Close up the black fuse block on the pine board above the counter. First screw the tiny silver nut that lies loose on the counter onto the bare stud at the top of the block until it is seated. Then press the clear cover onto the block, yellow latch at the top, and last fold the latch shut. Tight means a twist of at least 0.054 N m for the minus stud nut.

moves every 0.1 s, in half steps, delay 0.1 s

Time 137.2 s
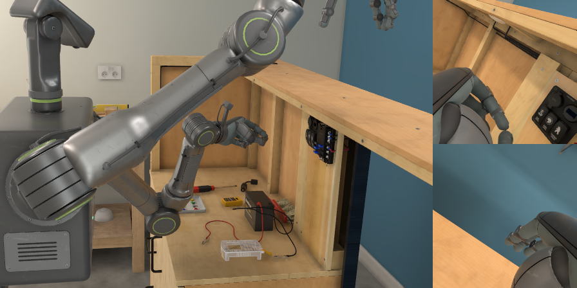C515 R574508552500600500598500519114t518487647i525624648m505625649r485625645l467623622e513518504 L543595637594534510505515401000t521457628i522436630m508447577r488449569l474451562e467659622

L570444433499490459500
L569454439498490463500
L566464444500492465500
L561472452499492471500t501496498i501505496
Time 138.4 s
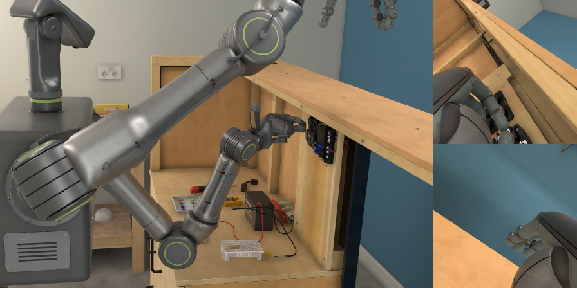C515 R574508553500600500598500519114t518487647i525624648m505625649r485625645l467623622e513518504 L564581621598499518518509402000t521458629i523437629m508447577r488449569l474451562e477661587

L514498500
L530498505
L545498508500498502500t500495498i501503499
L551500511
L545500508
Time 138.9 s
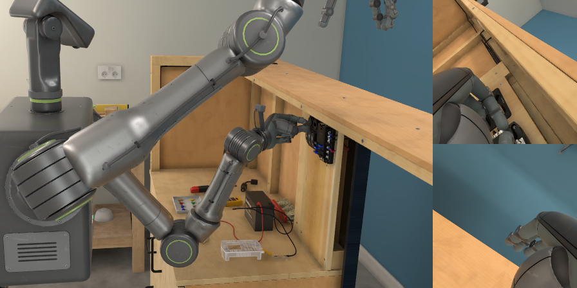C515 R574508553500600500598500519114t518487647i525624648m505625649r485625645l467623622e513518504 L569581623598500519518509402000t521458629i523437629m508447577r488449569l474451562e480658589

L535500506
L524498504
L518498503
L510498502
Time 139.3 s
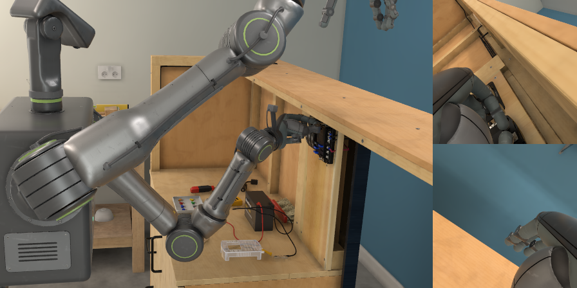C515 R574508553500600500598500519114t518487647i525624648m505625649r485625645l467623622e513518504 L575582624598500519519509402000t521457629i523437629m508447577r488449569l474451562e481656591

L506498499
hold
hold
hold
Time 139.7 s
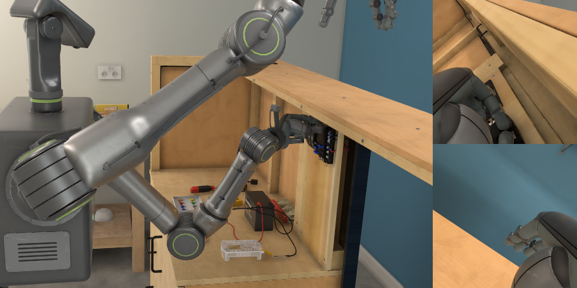C515 R574508553500600500598500519114t518487647i525624648m505625649r485625645l467623622e513518504 L577582624598500519519509402000t521457629i523437629m508447577r488449569l474451562e482656592

Lt501494497i500503499
hold
hold
L497498495
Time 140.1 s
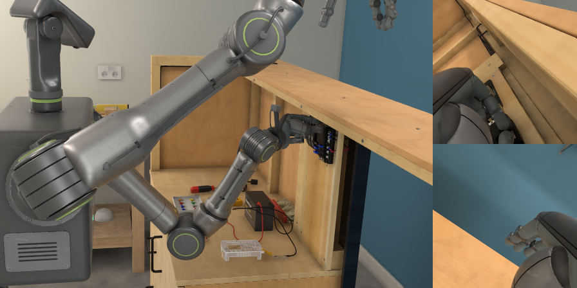C515 R574508553500600500598500519114t518487647i525624648m505625649r485625645l467623622e513518504 L577582624598500519519509402000t521457629i523436630m508447577r488449569l474451562e482656592

hold
hold
L496496497
hold
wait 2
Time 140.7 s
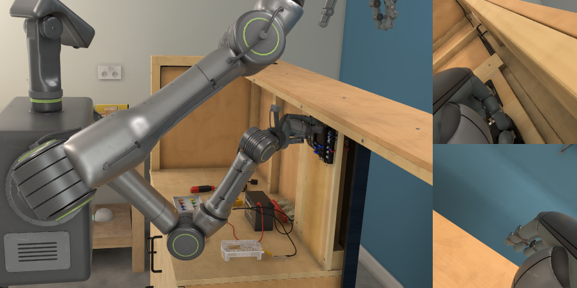C515 R574508553500600500598500519114t518487647i525624648m505625649r485625645l467623622e513518504 L576582624598500519519509402000t521457629i523436630m508447577r488449569l474451562e482656592

L498498498
L500498498
hold
L500498500
L500498500
L500498500
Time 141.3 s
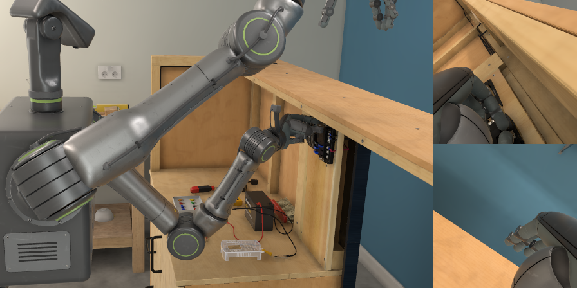C515 R574508553500600500598500519114t518487647i525624648m505625649r485625645l467623622e513518504 L577582624598500519519509402000t521457629i523436630m508447577r488449569l474451562e482656592

L500498500
L502498498
hold
L498498498
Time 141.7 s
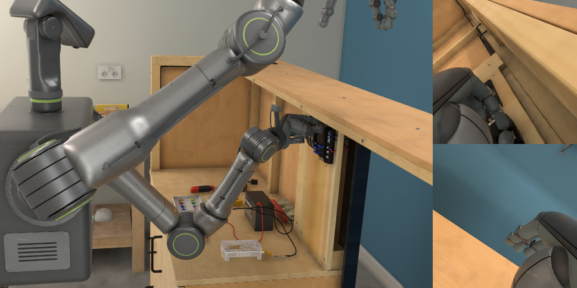C515 R574508552500600500598500519114t518487647i525624648m505625649r485625645l467623622e513518504 L577582625598500519519509402000t521457629i523436630m508447577r488449569l474451562e482656592

hold
hold
hold
hold
